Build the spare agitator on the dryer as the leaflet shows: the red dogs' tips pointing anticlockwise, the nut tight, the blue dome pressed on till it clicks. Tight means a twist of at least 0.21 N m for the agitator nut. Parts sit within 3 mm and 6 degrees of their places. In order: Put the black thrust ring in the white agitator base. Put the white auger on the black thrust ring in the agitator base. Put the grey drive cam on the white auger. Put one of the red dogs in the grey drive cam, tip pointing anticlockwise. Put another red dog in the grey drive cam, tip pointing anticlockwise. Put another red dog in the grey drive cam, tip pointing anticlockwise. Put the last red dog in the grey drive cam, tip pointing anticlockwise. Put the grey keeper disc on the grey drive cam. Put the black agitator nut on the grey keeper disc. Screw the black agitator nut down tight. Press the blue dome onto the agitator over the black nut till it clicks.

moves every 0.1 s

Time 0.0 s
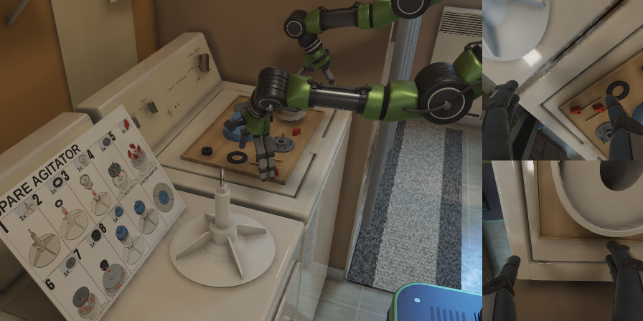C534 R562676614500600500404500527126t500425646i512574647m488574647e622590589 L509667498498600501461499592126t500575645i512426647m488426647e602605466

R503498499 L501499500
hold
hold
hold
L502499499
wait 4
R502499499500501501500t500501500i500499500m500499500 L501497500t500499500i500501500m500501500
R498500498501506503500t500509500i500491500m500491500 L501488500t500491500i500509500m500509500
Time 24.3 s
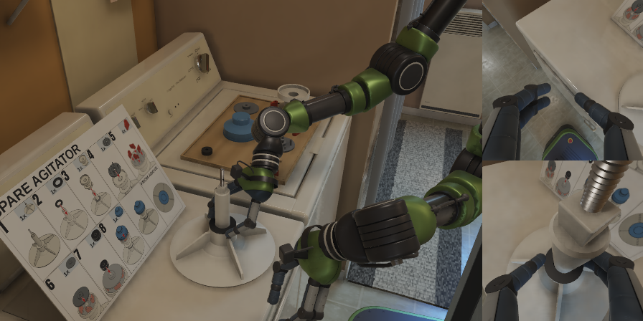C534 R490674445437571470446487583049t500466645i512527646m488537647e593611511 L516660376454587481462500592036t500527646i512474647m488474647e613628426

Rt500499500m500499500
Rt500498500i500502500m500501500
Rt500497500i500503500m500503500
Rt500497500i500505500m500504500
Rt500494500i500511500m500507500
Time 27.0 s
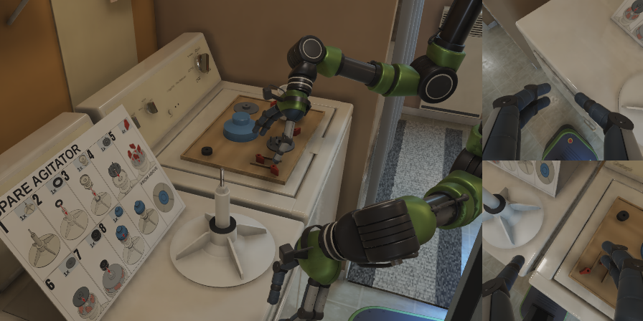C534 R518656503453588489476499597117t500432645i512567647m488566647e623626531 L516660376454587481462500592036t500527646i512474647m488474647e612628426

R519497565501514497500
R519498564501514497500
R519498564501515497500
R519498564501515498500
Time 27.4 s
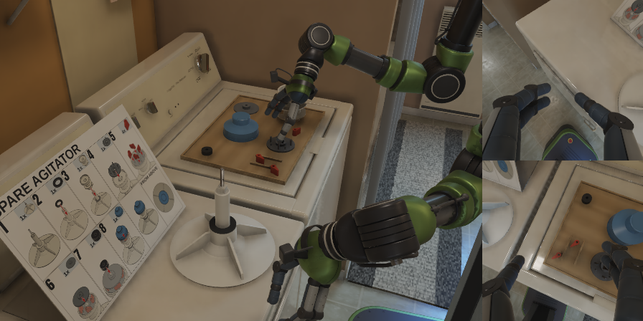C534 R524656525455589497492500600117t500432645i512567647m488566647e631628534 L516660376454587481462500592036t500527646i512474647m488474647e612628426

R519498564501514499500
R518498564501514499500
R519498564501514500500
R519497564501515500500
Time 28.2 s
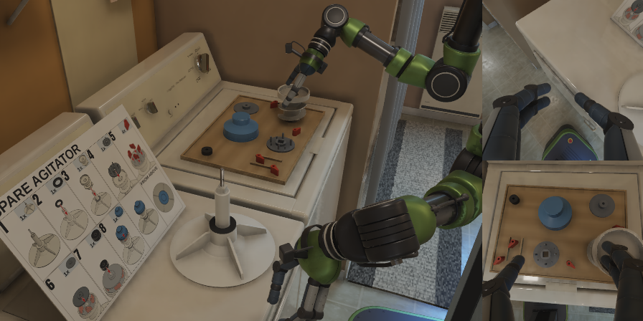C534 R537654570456589512526499597117t500432645i512567647m488566647e637628536 L516660376454587481462500592036t500527646i512474647m488474647e612628426

R519496562501514503500
R518497560501513503500
R516499553501511503500
R513501543501509503500
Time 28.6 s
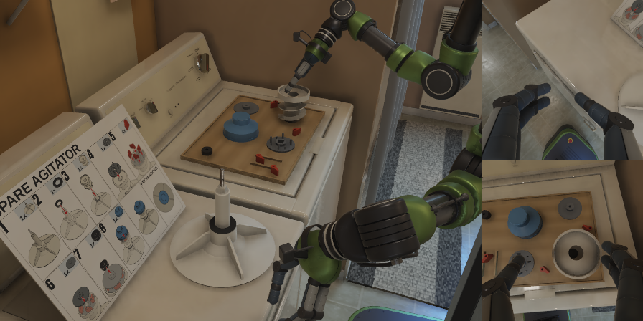C534 R543653590455587519539500592117t500432645i512567647m488566647e636628539 L516660376454587481462500592036t500527646i512474647m488474647e612628426

R509506528501506502500
R505511514
hold
R502505500
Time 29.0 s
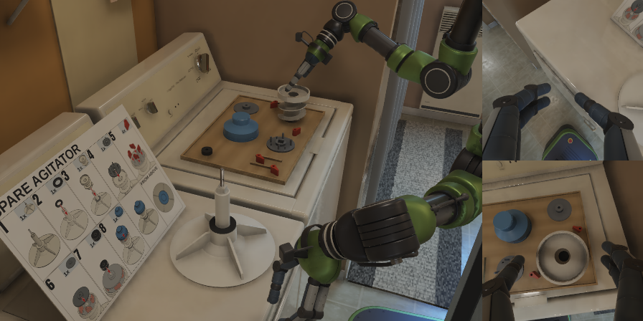C534 R545656596455587521543500590117t500432645i512567647m488566647e636628539 L516660376454587481462500592036t500527646i512474647m488474647e612628426

R501501500
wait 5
R501499499
hold
hold
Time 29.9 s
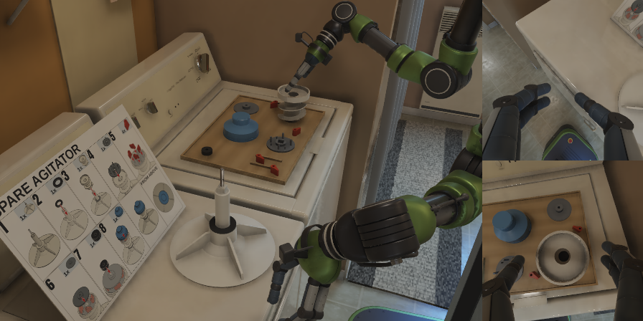C534 R545656595455587522543500590117t500432645i512567647m488566647e636628539 L516660376454587481462500592036t500527646i512474647m488474647e612628426

hold
R499507499
R498514499
R498520499
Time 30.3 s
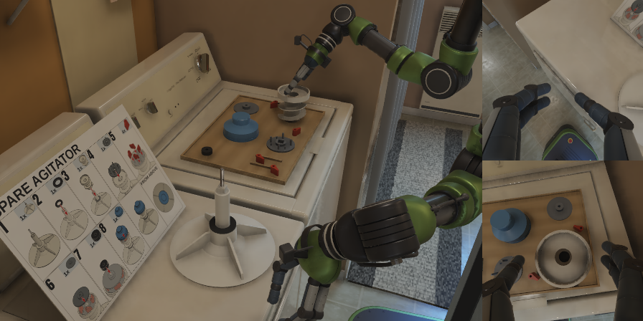C534 R544659595455587521543500590117t500432645i512567647m488566647e636628539 L516660376454587481462500592036t500527646i512474647m488474647e612628426

R500522499
R501520500
R501516500
R501509500
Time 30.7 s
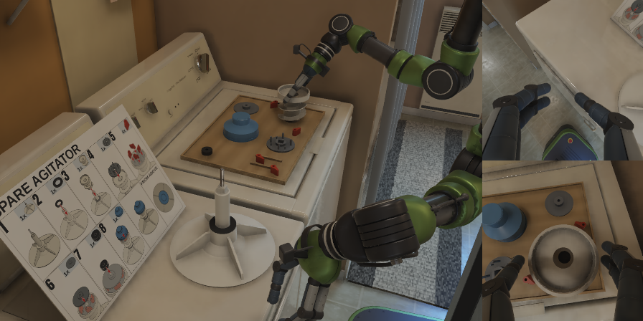C534 R544666595455587521543500590117t500432645i512567647m488566647e637628538 L516660376454587481462500592036t500527646i512474647m488474647e612628426

hold
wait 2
Rt500504500i500497500m500496500
Rt500512500i500489500m500488500
Rt500512500m500488500
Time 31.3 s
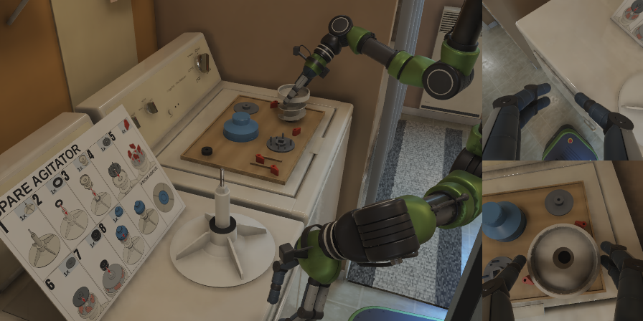C534 R544667595455587522543500590109t500437646i512563647m488562647e637628538 L516660376454587481462500592036t500527646i512474647m488474647e612628426

Rt500506500i500490500m500495500
Rt500499500i500501500m500501500
Rt500507501i500497501m500494501
Rt500515501i500492501m500489501
Rt500520501i500486501m500484501
hold
Ri500486501m500483501
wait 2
R501489500
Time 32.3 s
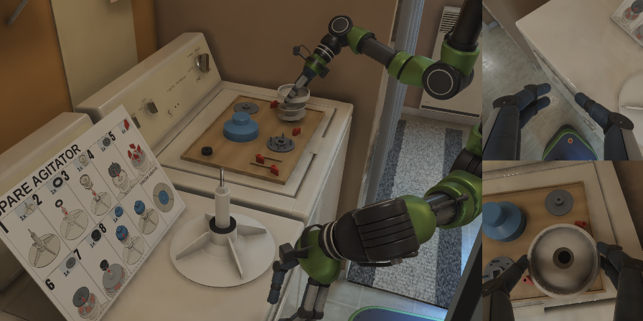C534 R544667595455587521543500590097t500443646i512557647m488557647e637628538 L516660376454587481462500592036t500527646i512474647m488474647e612628426

R501478498
R496469487500498500500
R492466473499495499500
R487466458499493498500
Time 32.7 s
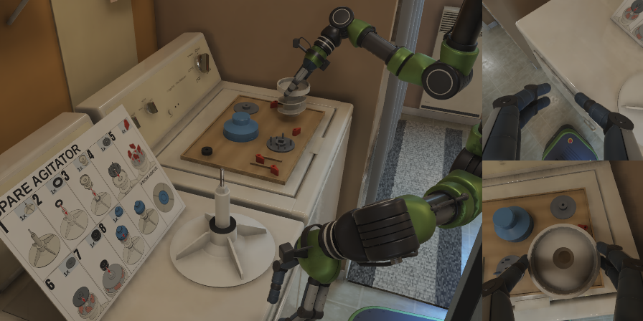C534 R542658591455587520541500591097t500443646i512557647m488557647e637628538 L516660376454587481462500592036t500527646i512474647m488474647e612628426

R484468449499491497500
R482471444499490497500
R482473443499489498500
R482474442499489498500
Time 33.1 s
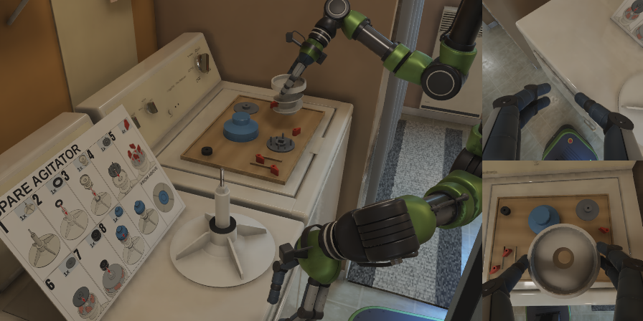C534 R536648573456589515531499595097t500443646i512557647m488557647e635628538 L516660376454587481462500592036t500527646i512474647m488474647e612628426

R482474442498489499500
R482474441498489500500
R481474442498489500500
R482475441498489500500
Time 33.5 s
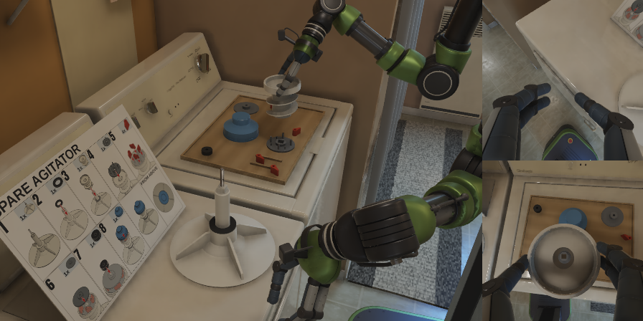C534 R529640552456589508518500598097t500443646i512557647m488557647e630627538 L516660376454587481462500592036t500527646i512474647m488474647e612628426

R482475441498488500500
R482475441498488501500
R481475442498488501500
R481475442498489501500
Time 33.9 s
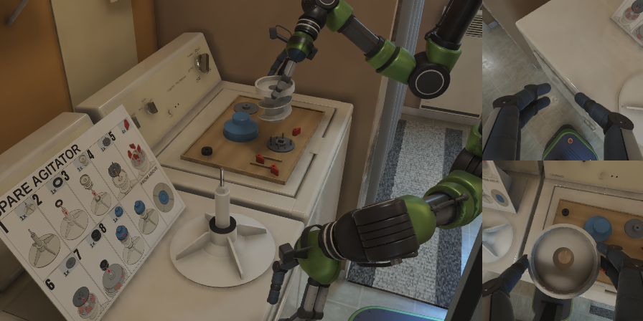C534 R522631532455589500504502600097t500443646i512557647m488557647e621626537 L516660376454587481462500592036t500527646i512474647m488474647e612628426

R482476442498489501500
R482475442498489502500
R482476441498489502500
R481476441498489502500
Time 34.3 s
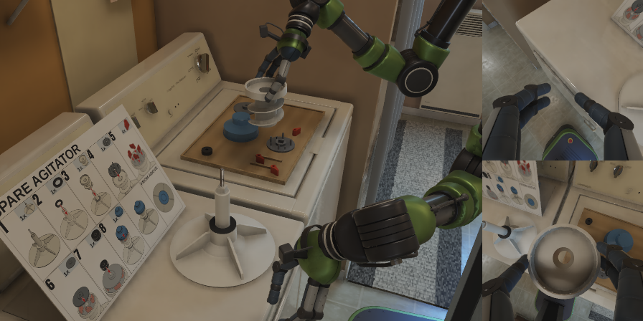C534 R514623511454589493491503600097t500443646i512557647m488557647e610623533 L516660376454587481462500592036t500527646i512474647m488474647e612628426

R481477441499489501500
R481477442499489502500
R482477441499489502500
R482478441499489502500
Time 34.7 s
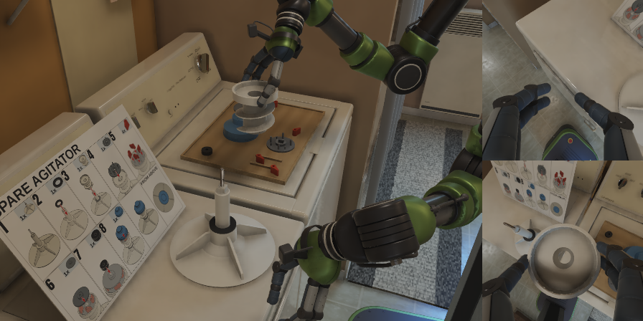C534 R507616490454588486478504598097t500443646i512557647m488557647e599617526 L516660376454587481462500592036t500527646i512474647m488474647e612628426

R481479441500489502500
R480481441500489502500
R480483441500489502500
R480487442501490502500
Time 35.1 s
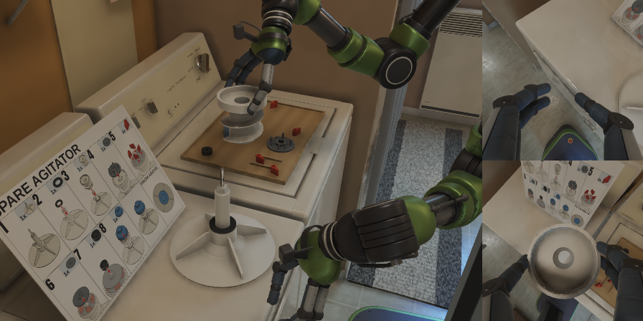C534 R499610469455587481465503594097t500443646i512557647m488557647e588609517 L516660376454587481462500592036t500527646i512474647m488474647e613628426

R481490444501490502500
R483493450501491502500
R486497459501492502500
R491503473
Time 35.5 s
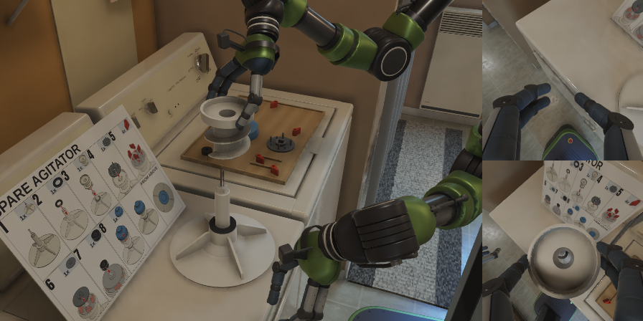C534 R492607450456587477455501589097t500443646i512557647m488557647e580600507 L516660376454587481462500592036t500527646i512474647m488474647e613628426

R496508486
R500506496
hold
R502500501
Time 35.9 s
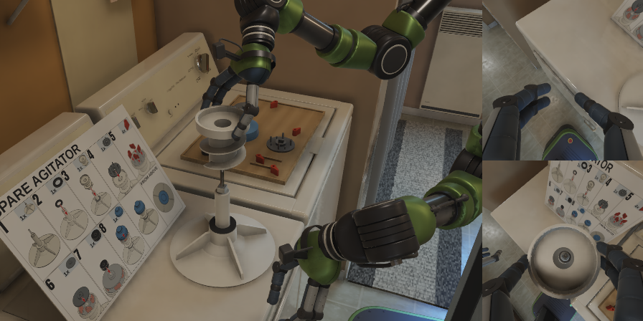C534 R491610446456587477454500589097t500443646i512557647m488557647e580599506 L516660376454587481462500592036t500527646i512474647m488474647e613628426

hold
hold
hold
hold
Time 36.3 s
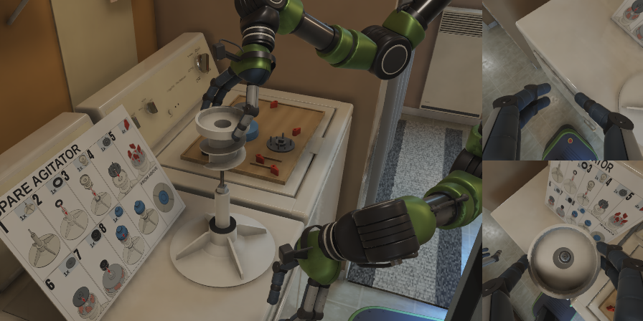C534 R491610446456587477454500589097t500443646i512557647m488557647e580599506 L516660376454587481462500592036t500527646i512474647m488474647e613628426

R502498502
R503497503
hold
hold
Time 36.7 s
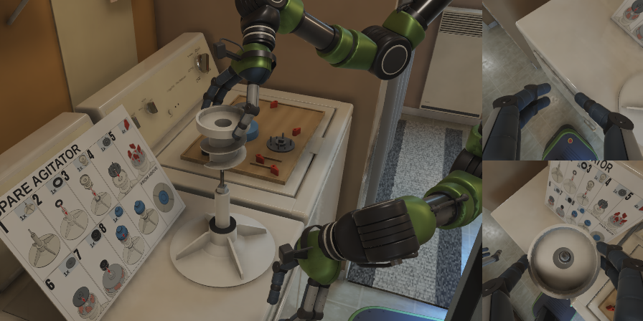C534 R491610447456587477454500589097t500443646i512557647m488557647e580599506 L516660376454587481462500592036t500527646i512474647m488474647e613628426

hold
hold
R501508500
R500518499
R500529499501499500500
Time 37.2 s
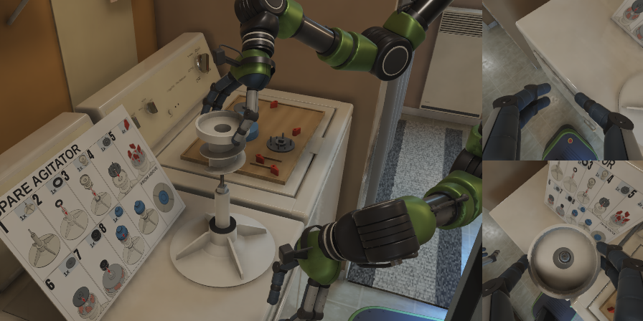C534 R491614446456587477454500589097t500443646i512557647m488557647e580600506 L516660376454587481462500592036t500527646i512474647m488474647e613628426

R500534500
R501537500
R501538501
R502538501
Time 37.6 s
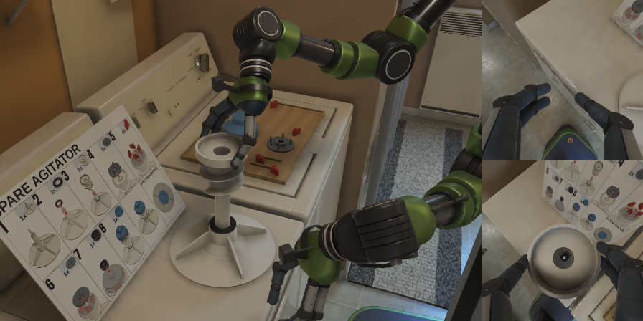C534 R490627446456587477453499588097t500443646i512557647m488557647e583602507 L516660376454587481462500592036t500527646i512474647m488474647e613628426

R502538501
R502538501
R502537501
R502536501
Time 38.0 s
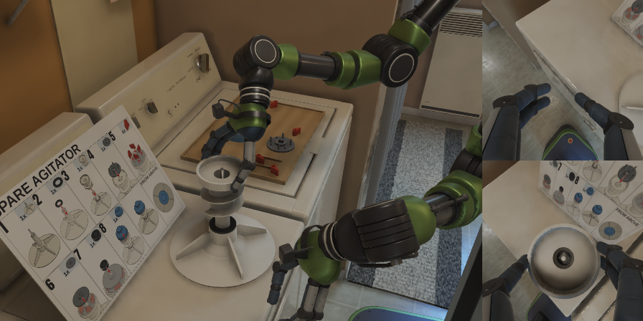C534 R490641446456587477453499588097t500443646i512557647m488557647e585605508 L516660376454587481462500592036t500527646i512474647m488474647e613628426

R502533501
R502525501
R502517501
R502508501
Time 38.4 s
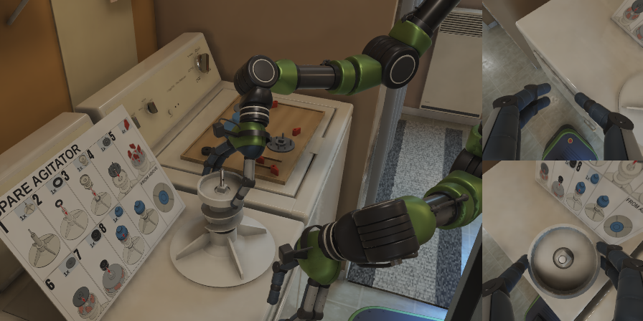C534 R490650446456587477453499588097t500443646i512557647m488557647e586606509 L516660376454587481462500592036t500527646i512474647m488474647e613628426

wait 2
R502500501t500514501i500490501m500488501
Rt500505500i500497500m500496500
Rt500499500i500501500m500501500
Rt500498500i500502500m500502500
Rt500497500i500503500m500503500
Rt500496500i500504500m500504500
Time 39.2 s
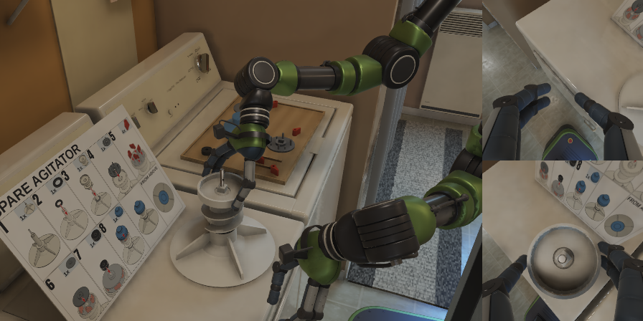C534 R490651446456587477453499588103t500440645i512560647m488560646e586606509 L516660376454587481462500592036t500527646i512474647m488474647e613628426

Rt500494500i500505500m500505500
Ri500503500m500503500
hold
hold
R501498501
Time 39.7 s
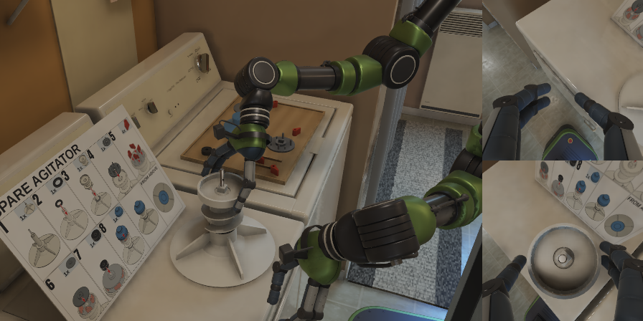C534 R490651446456587477453499588112t500435645i512564647m488564646e587606509 L516660376454587481462500592036t500527646i512474647m488474647e613628426

R501491501
R501484501
R501478501
R501478501
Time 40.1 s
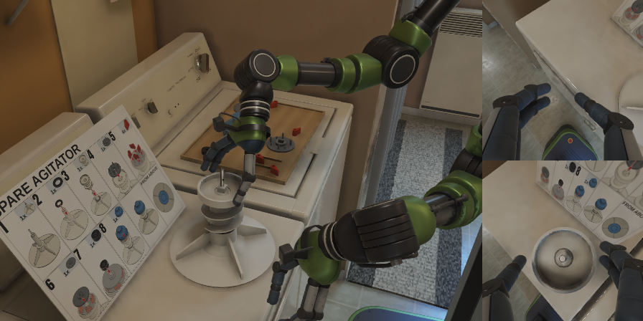C534 R490646446456587477453499588112t500435645i512564647m488564646e586606509 L516660376454587481462500592036t500527646i512474647m488474647e613628426

R501483501
hold
hold
hold
hold
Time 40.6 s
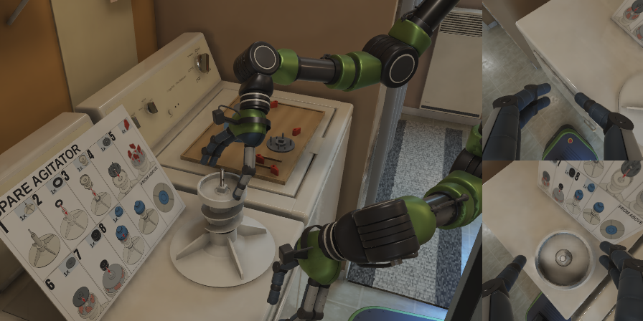C534 R490643446456587477453499588112t500435645i512564647m488564646e586605508 L516660376454587481462500592036t500527646i512474647m488474647e613628426

R505493506499502500500t500509500i500493499m500491500
R508488513498503500500t500513500i500489499m500488500
R515487528497506499500t500512500i500489500m500488500
R521491542496509498500t500512500i500488500m500489500
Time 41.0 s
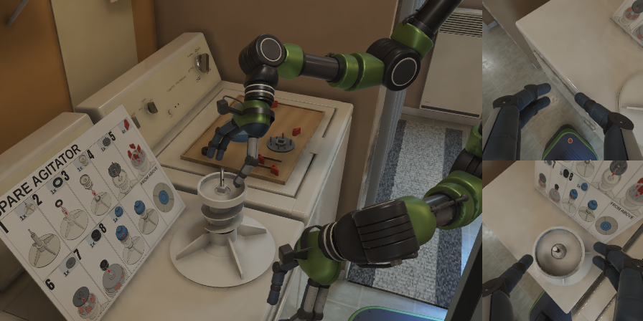C534 R493639452455587477457502590089t500447645i512553646m488552646e589608511 L516660376454587481462500592036t500527646i512474647m488474647e613628426

R525497552496510498500t500505500i500495500m500496500
R526503557496511498500m500497500
R525509559498511498500t500503500i500497500m500497500
R524513559499510498500t500510500i500492500m500492500
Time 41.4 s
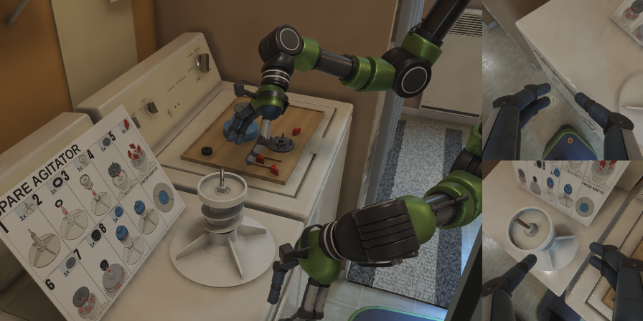C534 R502641472454587479469507595078t500452645i512547646m488547646e600617521 L516660376454587481462500592036t500527646i512474647m488474647e613628426

R523516558501510498500t500504500i500497500m500497500
R523517558501510499500t500499500
R522518558501510499500m500502500
R522519558502510499500
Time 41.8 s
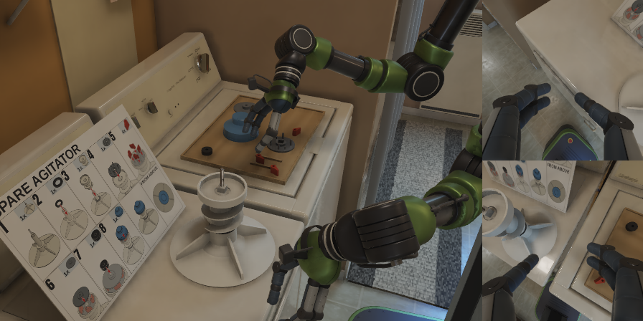C534 R509647492454587485481506598074t500454645i512545646m488545646e613623528 L516660376454587481462500592036t500527646i512474647m488474647e612628426

R522520558502510499500
R521520558502510499500
R521520558502510499500
R521520558503510499500
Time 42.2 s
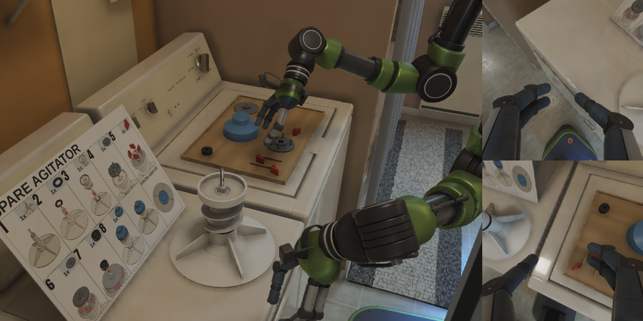C534 R516654512454588493493505600075t500454645i512545646m488545646e624626533 L516660376454587481462500592036t500527646i512474647m488474647e612628426

R521520558503510499500
R521521557503510500500
R521521557504510500500
R522522556505510501500
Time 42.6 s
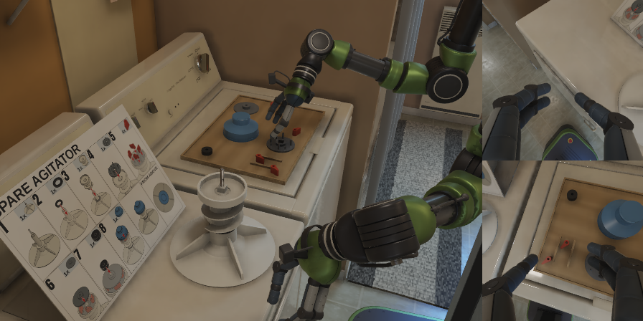C534 R523662532453588501505501600075t500454645i512545646m488545646e633628534 L516660376454587481462500592036t500527646i512474647m488474647e612628426

R521522555505510501500
R520522551505509502500
R517520545505508502500
R514519536504507502500
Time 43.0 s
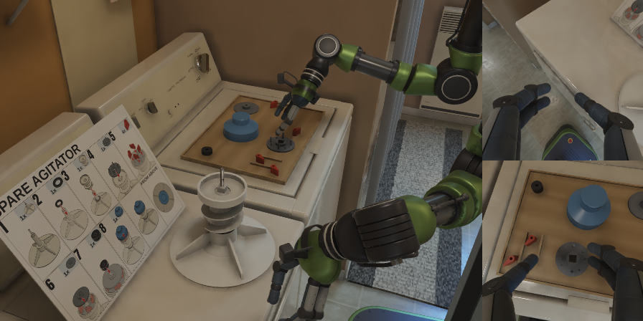C534 R530669550452587511515496599075t500454645i512545646m488545646e640628534 L516660376454587481462500592036t500527646i512474647m488474647e612628426

R509518523503505501500
R505516511
R503511503
hold
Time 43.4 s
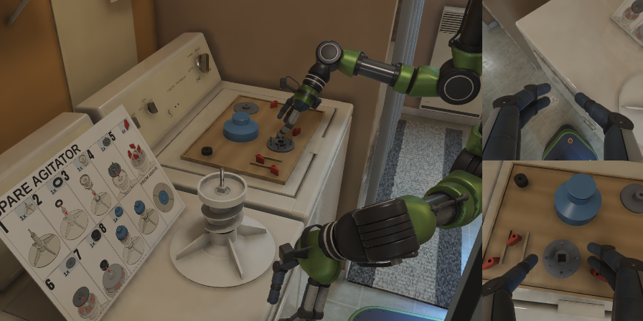C534 R531674554452587514518494598075t500454645i512545646m488545646e642628533 L516660376454587481462500592036t500527646i512474647m488474647e612628426

R501501500
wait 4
R501500500
R500500499
hold
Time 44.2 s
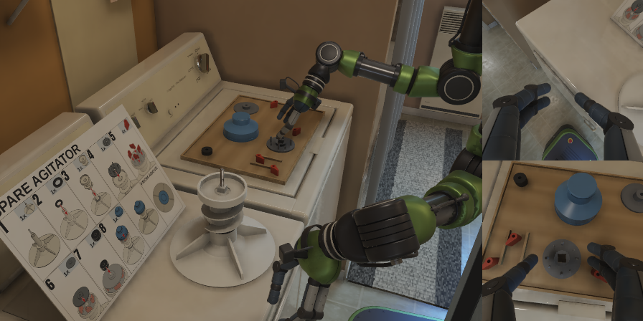C534 R531675554452587514518494598075t500454645i512545646m488545646e642628533 L516660376454587481462500592036t500527646i512474647m488474647e612628426

hold
hold
R500506500
R499513499
R500519499
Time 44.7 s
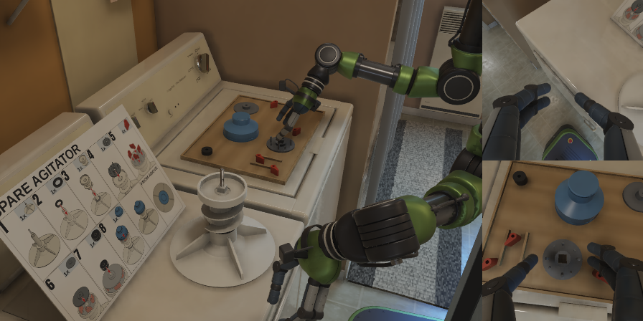C534 R531677554452587514518494598075t500454645i512545646m488545646e642628533 L516660376454587481462500592036t500527646i512474647m488474647e612628426

R500520499
R501518500
R501514500
R501508500
